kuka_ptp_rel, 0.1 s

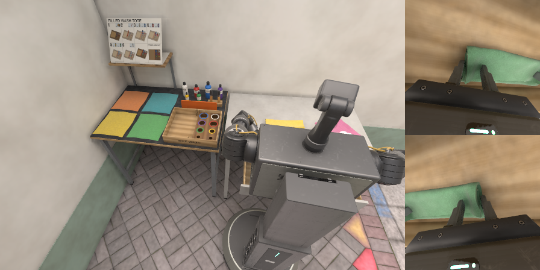R joints 49 41 -103 118 -53 -41 -32, 274 -198 679, -1 19 -98, 6 -98 -19, 38. L joints 65 2 -127 110 -49 -40 13, 259 24 679, 1 -18 -98, 6 -98 18, 38. Torso joints 744. Base. Camera -435 239 1855, 64 20 -74, 23 -97 -6

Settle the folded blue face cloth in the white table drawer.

R: PTP_REL {A1 0.26, A2 -0.27, A3 -0.26, A4 0.29, A5 -1.12, A6 -0.71, A7 1.28}
R: GRIP(49.7)
L: PTP_REL {A1 0.17, A2 -0.36, A3 0.00, A4 -0.03, A5 -1.16, A6 0.54, A7 1.06}
L: GRIP(49.7)
